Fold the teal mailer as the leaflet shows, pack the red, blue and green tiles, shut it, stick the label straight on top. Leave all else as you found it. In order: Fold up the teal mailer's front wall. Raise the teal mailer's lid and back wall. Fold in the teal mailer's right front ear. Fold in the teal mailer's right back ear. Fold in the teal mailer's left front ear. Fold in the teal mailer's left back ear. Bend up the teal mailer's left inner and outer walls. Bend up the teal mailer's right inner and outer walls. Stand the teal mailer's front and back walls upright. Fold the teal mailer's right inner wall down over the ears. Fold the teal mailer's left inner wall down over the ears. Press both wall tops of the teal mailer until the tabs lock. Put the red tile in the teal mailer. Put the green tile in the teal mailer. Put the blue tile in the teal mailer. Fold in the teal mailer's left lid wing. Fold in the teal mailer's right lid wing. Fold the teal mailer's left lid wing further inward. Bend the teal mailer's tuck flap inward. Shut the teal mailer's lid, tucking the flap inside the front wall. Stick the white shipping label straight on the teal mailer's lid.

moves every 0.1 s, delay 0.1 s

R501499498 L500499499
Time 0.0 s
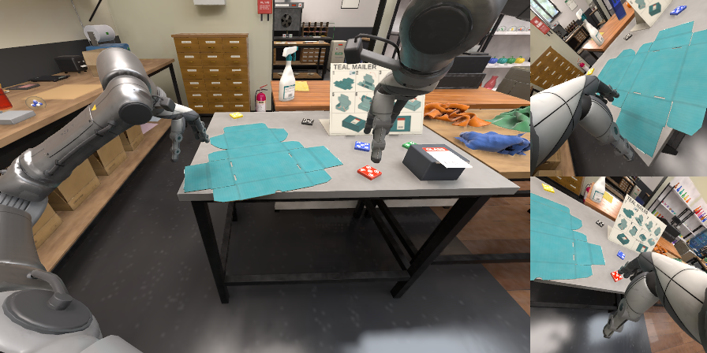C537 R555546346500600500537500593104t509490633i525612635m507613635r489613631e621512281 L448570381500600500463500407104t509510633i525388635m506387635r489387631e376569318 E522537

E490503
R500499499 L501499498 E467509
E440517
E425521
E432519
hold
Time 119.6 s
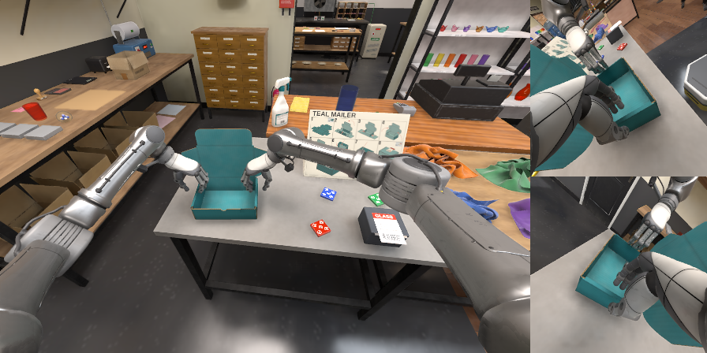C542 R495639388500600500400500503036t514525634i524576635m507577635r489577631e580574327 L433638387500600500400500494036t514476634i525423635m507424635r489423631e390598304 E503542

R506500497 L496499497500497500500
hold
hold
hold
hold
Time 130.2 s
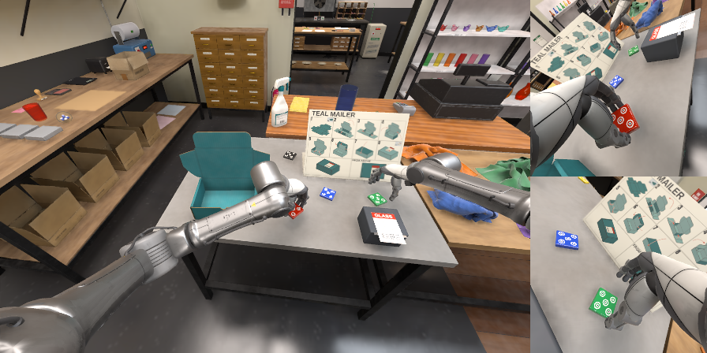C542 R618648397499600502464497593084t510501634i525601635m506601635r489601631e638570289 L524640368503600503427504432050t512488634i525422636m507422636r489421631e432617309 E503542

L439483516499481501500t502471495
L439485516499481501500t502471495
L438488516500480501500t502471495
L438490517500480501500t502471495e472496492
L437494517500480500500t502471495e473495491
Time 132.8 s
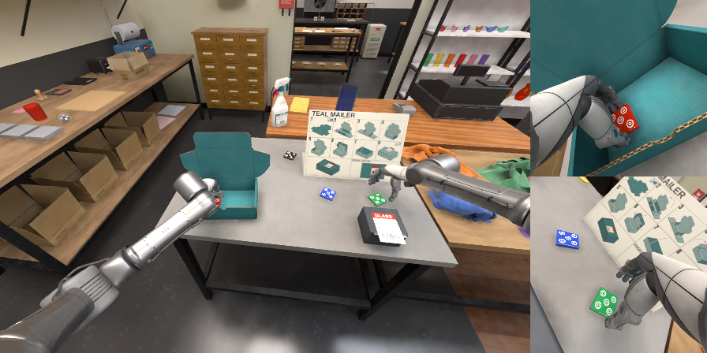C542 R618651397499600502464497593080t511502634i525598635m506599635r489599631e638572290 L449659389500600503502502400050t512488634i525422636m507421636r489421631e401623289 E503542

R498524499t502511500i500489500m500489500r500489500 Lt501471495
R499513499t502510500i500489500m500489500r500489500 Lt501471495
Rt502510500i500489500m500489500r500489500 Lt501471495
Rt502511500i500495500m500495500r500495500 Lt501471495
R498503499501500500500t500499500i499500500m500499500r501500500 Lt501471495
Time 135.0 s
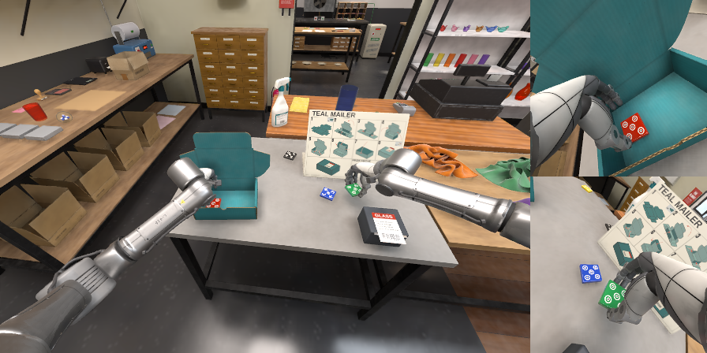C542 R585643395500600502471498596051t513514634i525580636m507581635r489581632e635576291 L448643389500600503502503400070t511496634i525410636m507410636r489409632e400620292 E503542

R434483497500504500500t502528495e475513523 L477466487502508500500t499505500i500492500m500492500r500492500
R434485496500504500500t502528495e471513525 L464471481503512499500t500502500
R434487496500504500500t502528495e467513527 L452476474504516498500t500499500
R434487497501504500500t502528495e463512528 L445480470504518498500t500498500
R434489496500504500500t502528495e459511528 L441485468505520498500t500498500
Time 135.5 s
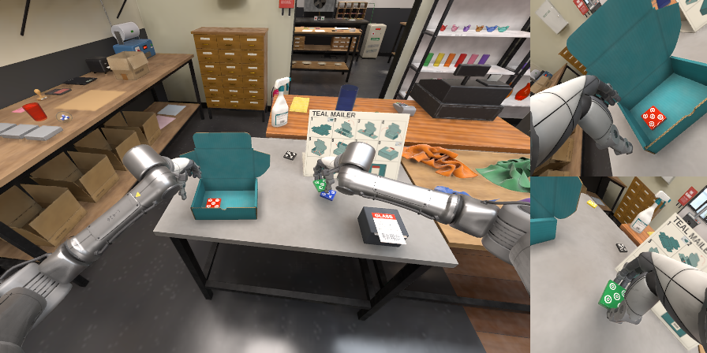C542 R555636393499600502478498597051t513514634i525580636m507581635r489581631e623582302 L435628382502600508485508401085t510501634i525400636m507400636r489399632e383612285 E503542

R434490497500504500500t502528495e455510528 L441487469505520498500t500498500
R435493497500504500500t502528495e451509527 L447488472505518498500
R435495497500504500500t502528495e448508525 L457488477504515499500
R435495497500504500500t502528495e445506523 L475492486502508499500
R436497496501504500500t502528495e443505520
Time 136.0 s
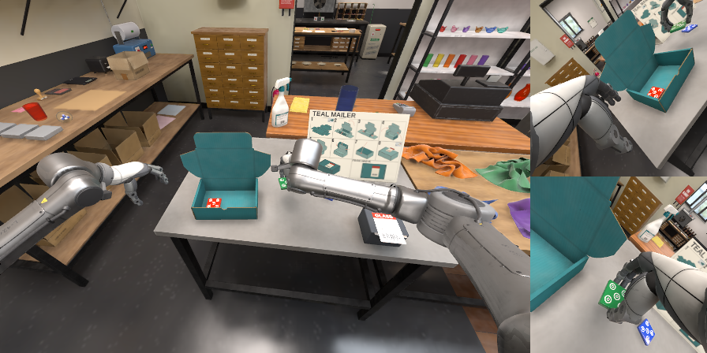C542 R518632392500600502486498599051t513514634i525580636m507581635r489581631e600588317 L407621367508598516453518414083t510499634i525400636m507400636r489399632e360595259 E503542

R436499496501504500500t502528495e440503517
R436500497500504500500t502528495e438502513
R435502496500504501500t502528495e435502509
R435503496501504501500t502528495e435499505
R440504496501504500500t502528495e437497501
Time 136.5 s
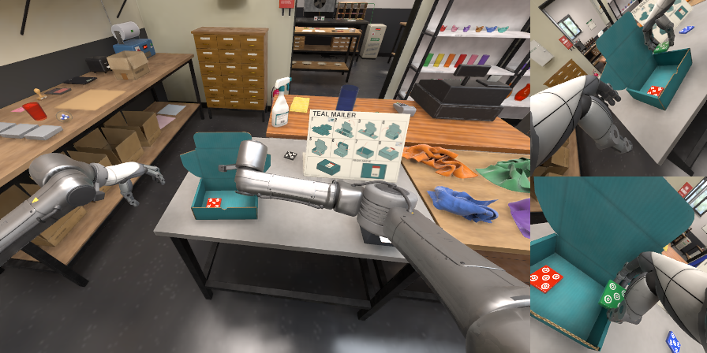C542 R483633390500600502494498600051t513514634i525580636m507581635r489581631e569589324 L406621367509598515453518414083t510499634i525400636m507400636r489399632e359593257 E503542

R448506496501503500500t502528495e442498497
R464511497501502500500t502528495e458500495
R481516498t502528495
R494527499t502528495 L502498499
R500536499500500501500t502528495
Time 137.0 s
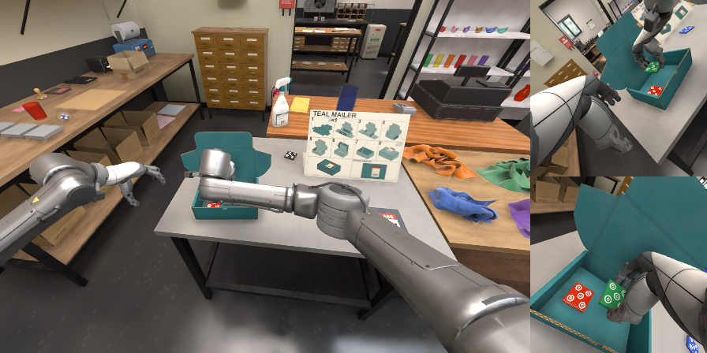C542 R463638389501600503498497600051t513514634i525580636m507581635r489581631e545589323 L407621367509598515453518414083t510499634i525400636m507400636r489399632e359593257 E503542

R501540499t502528495
R502538499t502528495e491513490
R501530499t502528495e493505495
R502520499t502528495e495498500
R502510499t502528495m499492498e496497501
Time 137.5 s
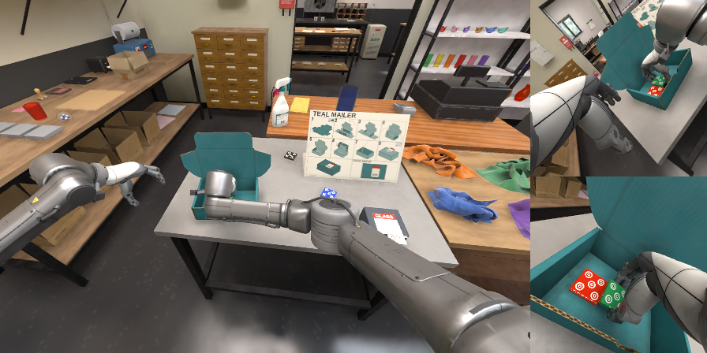C542 R463658390500600502498498600051t513514634i525580635m507581635r489579631e541595318 L407621367509598515453518414083t510499634i525400636m507400636r489399632e359593257 E503542

Rt502528495r500498500
Rt502528495
Rt502528495
Rt502528495
Rt502528495
Rt502528495
Rt502528495 L501500499
Rt502528495
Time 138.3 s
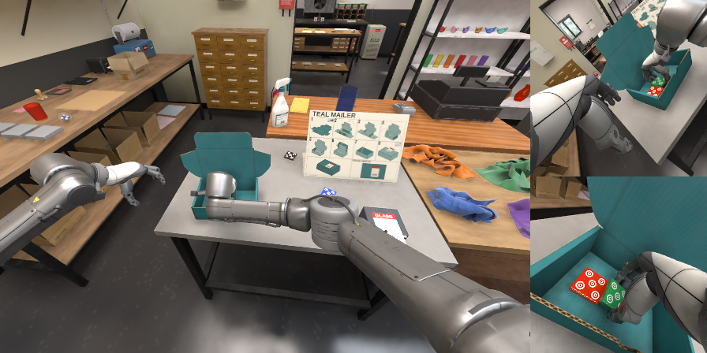C542 R462658390500600503498497600050t513514634i525580635m506581635r489578631e540594320 L407621367509598515453518414083t510499634i525400636m507400636r489399632e359593258 E503542

Rt502528495
Rt502528495
Rt502528495
Rt501514499i500493499m500496499r500499500
R502504498t500501500i500499500m500499500r500499500
Rt500499500i500501500m500501500r500501500
R502503499
R502498498t500500499i500501500m500501500r500502500
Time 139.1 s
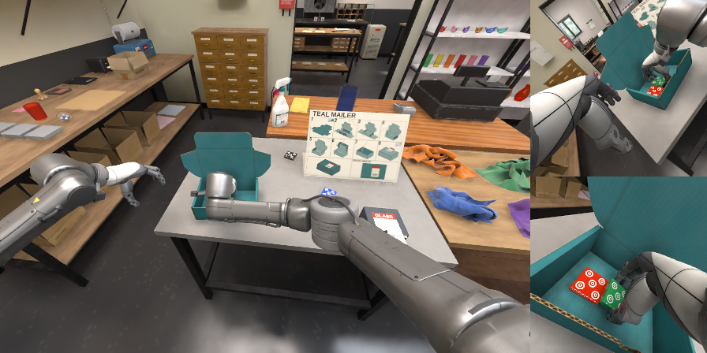C542 R462658390500600503498497600053t512512634i525581636m506582635r489578630e541594319 L407621367509598515453518414083t510499634i525400636m507400636r489399632e359594258 E503542

R502492498t500500499i500501500m500502500r500503501
R502478498t499496500i500506500m500505500r500507501
R501459499t499493501i500511500m500510500r500513501
R501451498t499492501i500513500m500512500r500515500e506478512
R502457498t499492500i500512500m500512500r500514500e505479511
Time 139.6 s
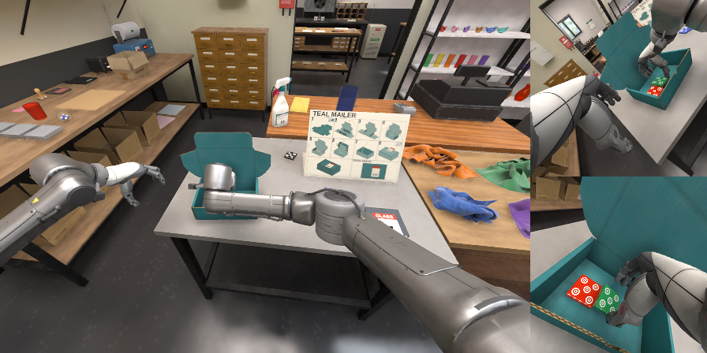C542 R463647390500600503498497600068t511506634i525590636m506590636r489589631e543591321 L407621366509598515453518414083t510499634i525400636m507400636r489399632e359593257 E503542

R509471497500498500500i500508500m500509500r500510500
R520484497499495499500t500497500
R535493495498490499500t500501500
R550496494498485499500t500501500e559498503
R561497495497481500500e571494500
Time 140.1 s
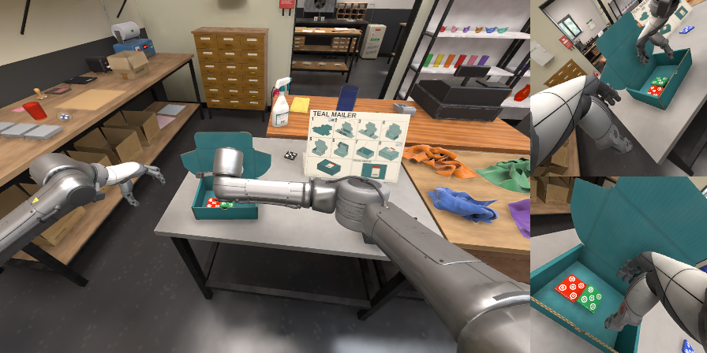C542 R470637388501600502490498600084t510500634i525600636m506601636r489601631e556586325 L407621367509598515453518414083t510499634i525400636m507400636r489399632e359593257 E503542

R566498497496479500500e572490496
R566500501496478501500e568488491
R565501505496478502500e563485488
R565503508497479502500e555483487
R565506510497480502500e547482486
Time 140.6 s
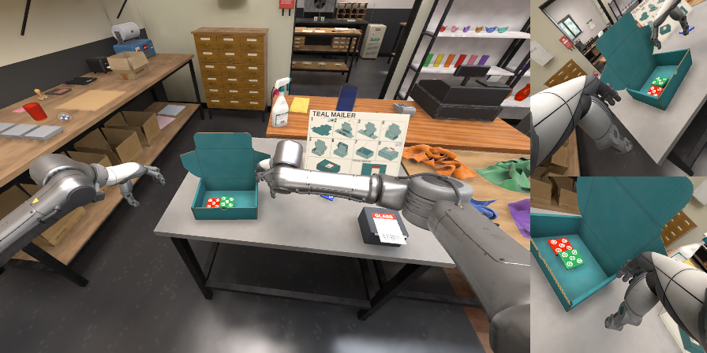C542 R505637389500600497452503588083t511501634i525600636m506601636r489601631e591581323 L406621367509598515453518414083t510499634i525400636m507400636r489399632e358593257 E503542

R565508512498482503500e539481487
R564509514499484503500e532483488
R563510514500486503500
R562510514501487502500
R563511514502487501500
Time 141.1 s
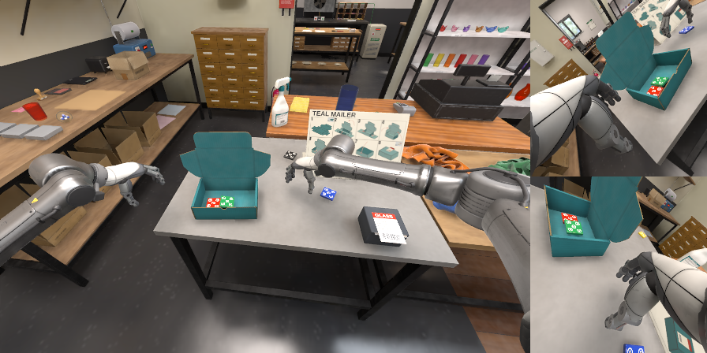C542 R537641396497600495428502569083t511501634i525600636m506601636r489601631e611572316 L406621367509598515453518414083t510499634i525400636m507400636r489399632e358593257 E503542

R562512513503488500500
R558512511504489500500
R551511509505489499500
R536507506504492499500
R516503502502496499500
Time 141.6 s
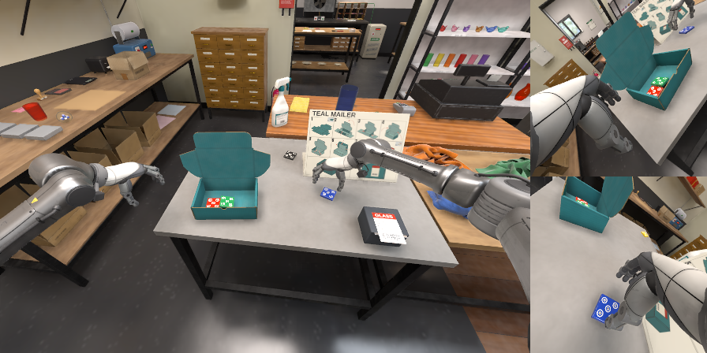C542 R566648403497600501415497553083t511501634i525600636m506601636r489601631e617574311 L406621367509598515453518414083t510499634i525400636m507400636r489399632e358593257 E503542

hold
hold
R500498498
hold
R501499499
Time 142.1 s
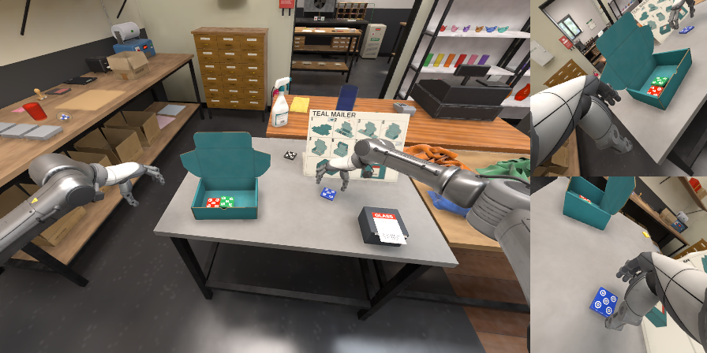C542 R568648403498600501414497551083t511501634i525600636m506601636r489601631e617575311 L406621366509598515453518414083t510499634i525400636m507400636r489399632e358593257 E503542

R500507499t501504500i500498500m500497500r500497500
R498521497t501507500i500494500m500493500r500493500
R497529496t502510500i500491500m500490500r500490500e487516504
R499528497t502511501i500490500m500489500r500489500e487514503
R500519499t502511501i500489500m500489500r500489500
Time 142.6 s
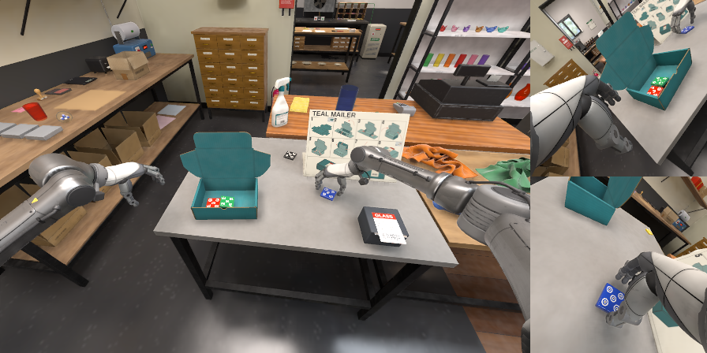C542 R568657403498600501414497551067t512509634i525593636m506593636r489593631e615579311 L406621367509598515453518414083t510499634i525400636m507400636r489399632e358593257 E503542

Rt502510500i500489500m500489500r500489500
R501503498t500498500i500489500m500489500r500490500
Ri500495500m500499500r500495500
Rt500508499i499496499m500499499r500499500
Rt502522497i499494498m500498498r500499500
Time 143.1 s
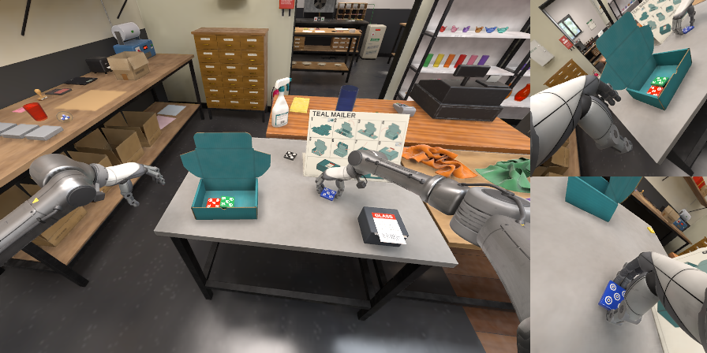C542 R568660403498600501414498551053t512511634i525581636m506581636r489580632e612581312 L406621367509598515453518414083t510499634i525400636m507400636r489399632e358593257 E503542

Rt503531495i499489498m500493498r500497499 L502498499
Rt502528495i499489498r500497499
Rt502528495i499486497m500491498
Rt502528495i499485497
Rt502528495
R500497498t502528495
R500488498t502528495
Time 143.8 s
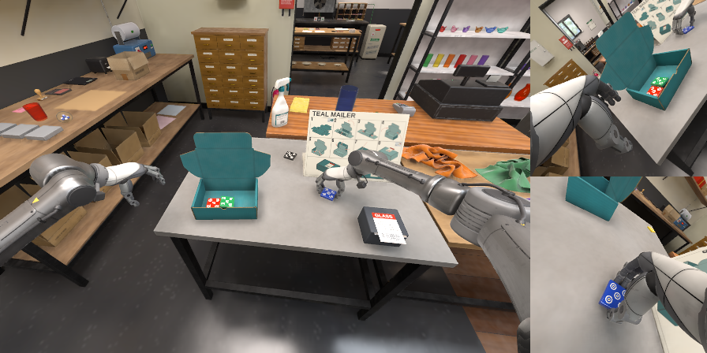C542 R568660403499600501414498551051t513514634i525580635m506581635r489581631e613581312 L406621367509598515453518414083t510499634i525400636m507400636r489399632e358593258 E503542

R495480499501501501500t502529494
R487478498501503501500t502529494
R472481496500506501500t502529494
R456482496500510501500t502528495
R444483495500514501500t502528495
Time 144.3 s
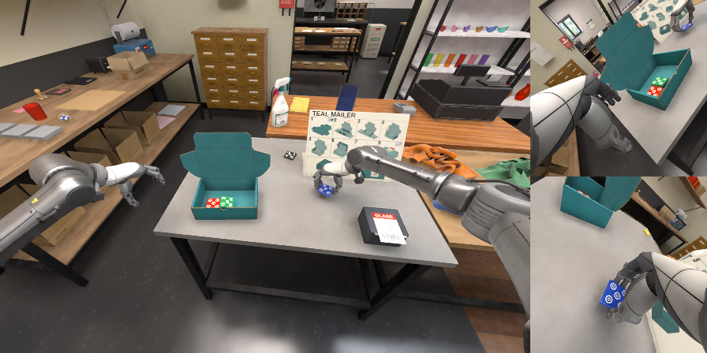C542 R562653402498600502417497555050t513514634i525581635m506581635r489581631e615577311 L406621366509598515453518414083t510499634i525400636m507400636r489399632e358593257 E503542

R439484494500517501500t502528495
R438486492501519501500t502528495
R438486490501520501500t502528495
R439486487501521501500t502528495
R440485486501522501500t502528495
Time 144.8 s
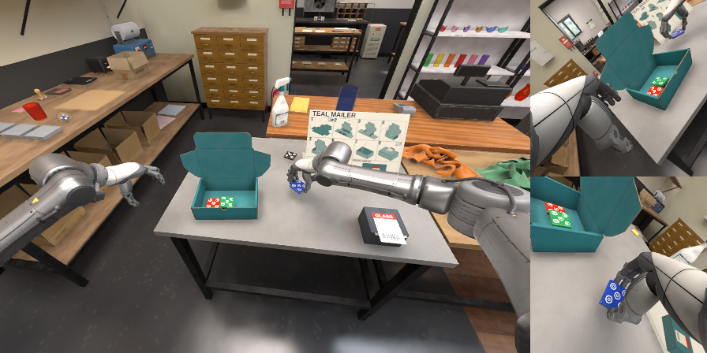C542 R531645399498600502437497577051t513514634i525581635m506581635r489581631e609579315 L406621367509598515453517414083t510499634i525400636m507400636r489399632e358593257 E503542

R440484485501522501500t502528495e457521512
R441484485500522501500t502528495e451515514
R441485486500522500500t502528495e443511515
R440486487500522500500t502528495e435508514
R444490490499520499500t502528495e434504511
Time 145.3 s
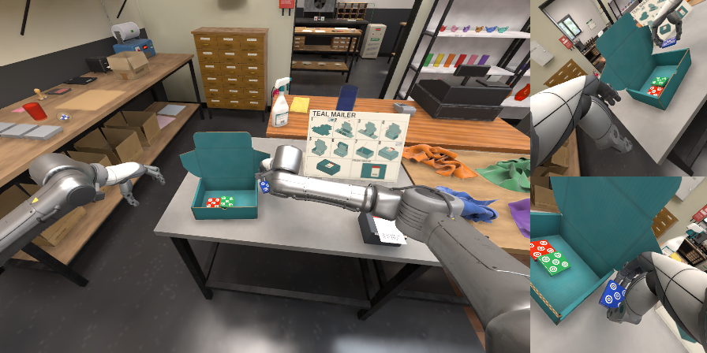C542 R500637392498600504471496596051t513514634i525581635m506581635r489581631e586589321 L406621367509598515453517414083t510499634i525400636m507400636r489399632e358593257 E503542

R453496494499517499500t502528495e438501507
R467503497499512499500t502528495e453501503
R483511499500507499500t502528495
R494522499t502528495
R500532499t502528495
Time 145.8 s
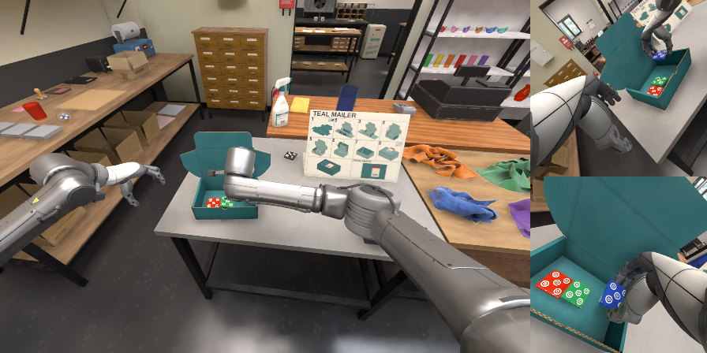C542 R479637390500600503498497600051t513514634i525581635m506581635r489581631e561591324 L407621367509598515453518414083t510499634i525400636m507400636r489399632e359593257 E503542

R501538498t502528495
R501538499t502528495e492514491
R501532499t502528495e492511493
R501524499t502528495e493509494
R502514498t502528495e495506497
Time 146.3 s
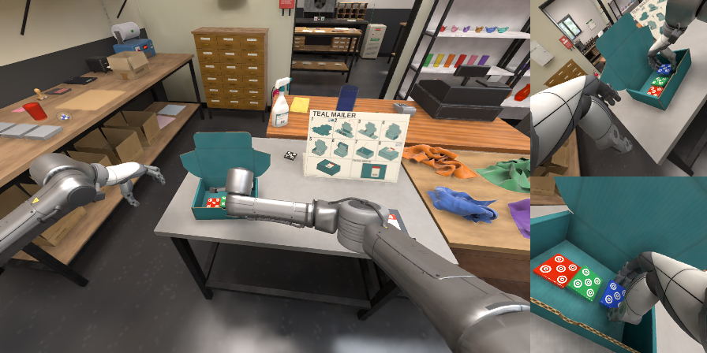C542 R478656390500600503498497600051t513514634i525581635m506581635r489581631e557599319 L407621367509598515453518414083t510499634i525400636m507400636r489399632e359593257 E503542

R501505498t502528495
Rt502528495
R501501499t502528495m500491498
Rt502528495
Rt501514499i499493499m500495499r500498500 L503502505498496498500
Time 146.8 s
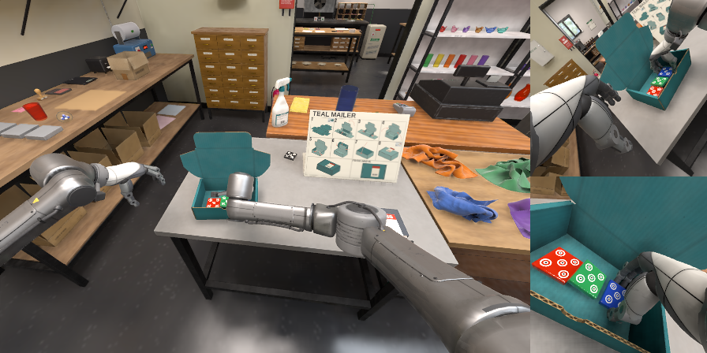C542 R478659390500600503498497600051t513514634i525581635m507581635r489581631e556600319 L407621367509598515453518414083t510499634i525400636m507400636r489399632e359593257 E503542

Rt500501500i500500501m499500500r500500501 L507509516494488495500
Rt500499500i500501500m500501500r500501500 L510514526491481492500
L512516529490478491500
Rt500499500i500500499m500501500r500501499 L512515529490477491500
Rt500499500i500501500r500502500 L510513529490477492500
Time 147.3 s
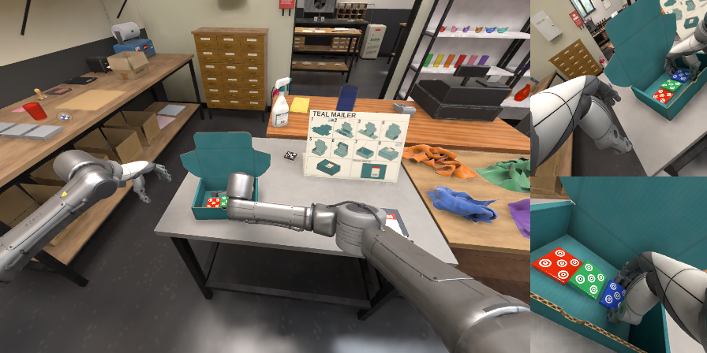C542 R478659390500600503498497600054t512513634i525583636m506583636r489583631e556600319 L410626376517598507475511404083t510499634i525400636m507400636r489399632e366601267 E503542

Rt499495500i500505500m500505500r500505500 L506510534492481491500
Rt499492500i500511500m500511500r500509500 L503505541495489490500
Rt498487500i500512500m500512500r500511500 L499500550498495489500
Rt497483499i500512500m500511500r500512500 L495495558500498489500
R501503498t497483499i500508500m500508500r500509500 L495494561501499491500
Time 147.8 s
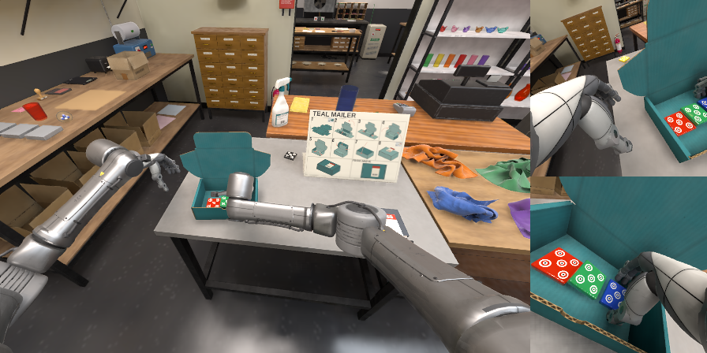C542 R478659390500600503498497600068t512509634i525593636m506593636r489592631e556600318 L413631396533594500502499400083t510499634i525400636m507400636r489399632e378604286 E503542

R501505498t498487499r500506500 L498495561501499494500
R502508497t499491499 L503496552
R502510497t500497500 L508497538
R502511497t501505500 L513498523
L518499510
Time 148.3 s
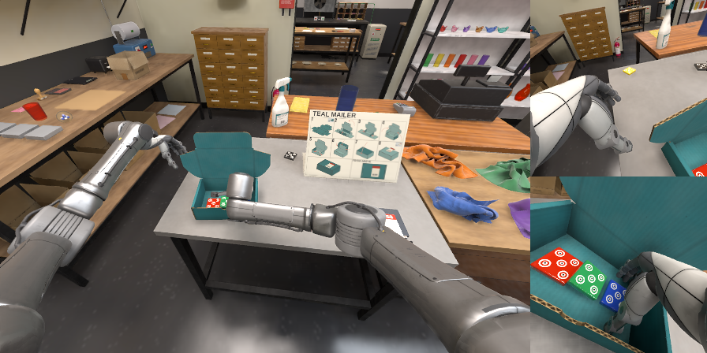C542 R478660390500600503498497600091t509494633i525601636m506600635r489601631e556600318 L412629422543590499503498400083t510499634i525400636m507400636r489399632e393594310 E503542

Rt501506501 L523500502
Rt500507501i499498500m500499500 L529500497
R502511498t501516502i499493500m500495500 L525500496
Rt501526502i499488501m500493501 L514500497
Rt501530502i499486501m500492501
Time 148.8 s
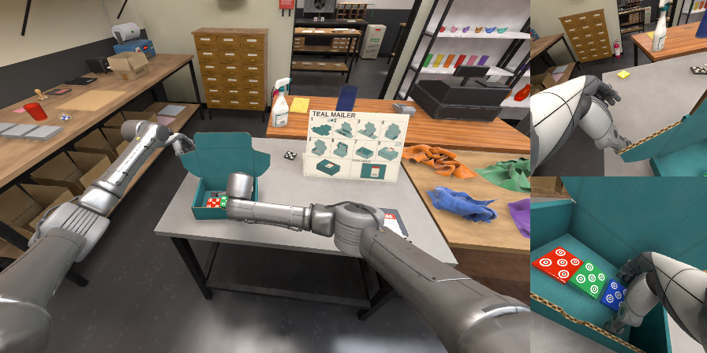C542 R478660391500600502498498600090t510495633i525600635m506601634r489601631e555600319 L424629426542591501503499400083t510499634i525400636m507400636r489399632e398596313 E503542

Rt501527501i499489500
Rt501524501i500493500m500496500
Rt501519501i500497500m500499500
Rt501515500i500502500m500502500 L501500501
Rt501512500i500504500m500503500 L501501502
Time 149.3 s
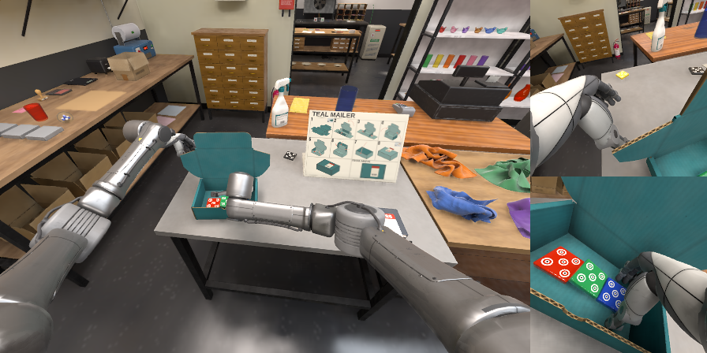C542 R478660391500600502497498600078t510500634i524592636m506595635r489601631e555600319 L425629426542591501503499400083t510499634i525400636m507400636r489399632e398597313 E503542

Rt500509500i500505500m500504500
R502512500501501500500t500508501i501506500
Rt500506501
Ri501507500m500502500
Rt500505501 L500500498t500499500m500501500r500501500
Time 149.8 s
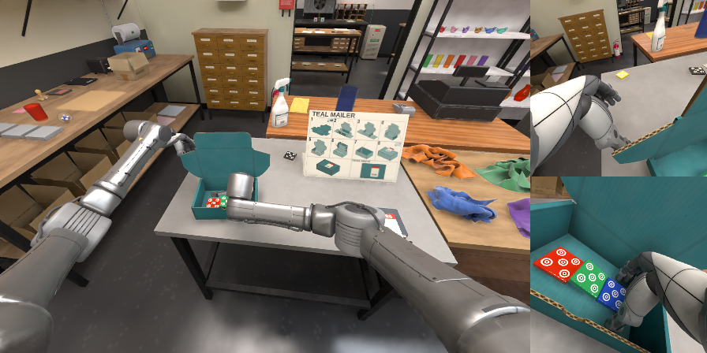C542 R478660391500600502497498600080t510499633i524592636m506598635r489601631e555600319 L425629426542591501503499400083t510499634i525400636m507400636r489399632e398596314 E503542

Ri500507500 L500500488500501498500t501495500i500503500m500504500r500504500
Ri500507500 L500500478500501497500
Rt501505501 L502500475500500497500t501496500i500503500m500505500r500504500
L504500478500500496500t501496500i500503500m500505500r500505500
L507500481500501496500t501496500i500503500m500505500
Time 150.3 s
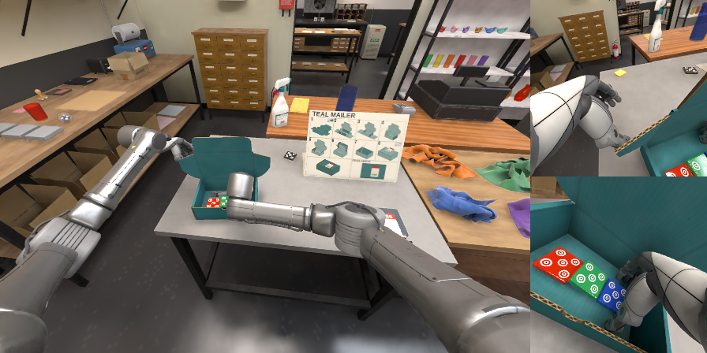C542 R478660391500600502497498600083t510498633i524595636m506599635r489601631e555600319 L425629418545589501503500400072t512492634i525403636m507405636r489403632e393601307 E503542

L509500483500500496500t501496500i500503500m500505500r500505500
Rm500501501 L512500484500500496500t501496500i500503500m500505500r500505500
L514501485499500495500t500497500i500504499m500505499r500505500
L516501488499500494500t500497500m500506499r500505500
Rt501507501i500501500 L517501490500500493500t500498500i500504500m500505500r500505500
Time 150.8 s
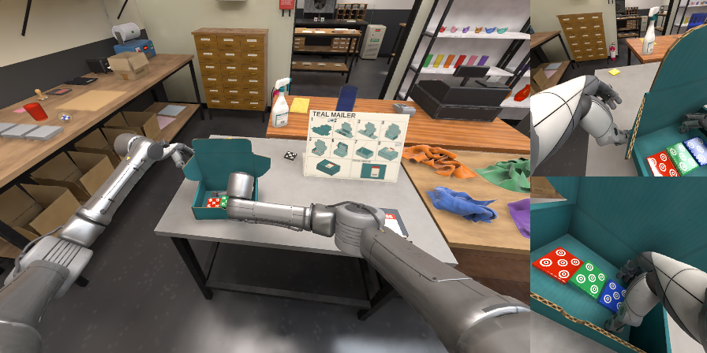C542 R478660391500600502497498600085t510497633i525599636m506599635r489601631e556600319 L430629409552585501502500400055t513481634i525409635m506413635r489411632e390607299 E503542

Rt501511501i500498500m500500501 L518501493500500493500t500498500i500506500m500505500r500505500
Rt501513501i500496500m500499500 L518501495500500493500t500499500m500505500r500505500
Rt501513501 L518501499500500494500t500498500i500505500m500505500r500505500
Rt501511501i500499500m500499500 L517501502500500495500i500505500m500505500r500505500
Rt501509501m500500501 L514500504500500496500i500505500m500505500r500506500
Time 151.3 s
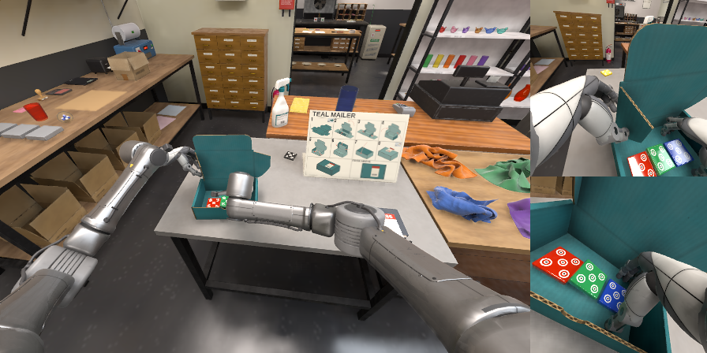C542 R478660391500600502498498600085t510498633i525598636m506599635r489601631e555600319 L438629407561579501502500400043t514478634i525416635m506421635r489419632e392611296 E503542

Rt501508501i500501500 L512500505t500502500i500505500m500505500r500506500
Rt501507501 L510501505500499498500i500504500m500505500r500506500
Rt501506501 L508501505i500504500m500505500r500506500
Rm500501501 L506500504500500498500i500504500m500505500r500506500
Ri500501500 L505500504t500500501i500504500m500505500r500506500
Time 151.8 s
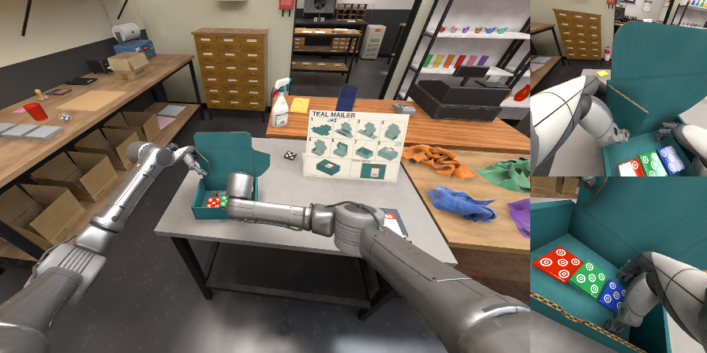C542 R478660391500600502498498600085t510498633i525598636m506599635r489601631e555600319 L443630409564577501502500400039t513481634i525423635m506429635r489428632e396612298 E503542

Rt501505501 L504500503500500499500i500504500m500505500r500506500
L503501503t500499500i500504500m500505500r500506500
Ri500501500 L502501503500499499500i500504500m500505500r500506500
L502501502i500504500m500505500r500506500
Ri500501500 L502500501500500499500i500504500m500505500r500506500
